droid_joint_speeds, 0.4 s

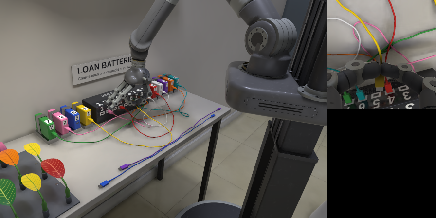R joints 44 49 31 114 148 -34 160, 527 -121 104, 2 8 -100, 72 69 7, 0, tips 0 -13 159, 30 126 156, 0 7 161, -30 123 158. Torso joints 869. Base. Camera 223 848 608, 16 -88 -46, -97 -22 8

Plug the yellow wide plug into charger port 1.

[-0.32, 0.35, 0.16, -0.45, -0.05, -0.36, -0.20, 1.00, 0.000, 0.000, 0.000, 0.000, 0.000, 0.000, 0.000, 0.000, 0.000, 0.000, 0.000, 0.000, 0.000, 0.000, 0.000, 0.000]
